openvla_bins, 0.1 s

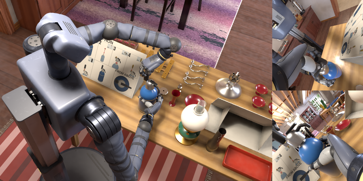R 77 27 1538, -33 -70 64, 94 -22 25, 95, tips 15 -13 123, 21 98 125, 4 98 125, -12 96 122, -27 92 108. L 59 -95 1422, -8 59 80, 95 -20 24, 19, tips 18 -29 124, 24 -65 125, 5 -62 125, -10 -43 56, -22 -42 51. Base. Camera 1392, 8 -59 -81

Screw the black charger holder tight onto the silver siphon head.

128 128 128 128 128 128 255 128 126 127 128 129 128 128 130 128 128 130 128 128 130 127 128 127 127 128 128 128 62 128 129 128 128 127 128 128 127 128 128 128 128 128 128 128 128 128 128
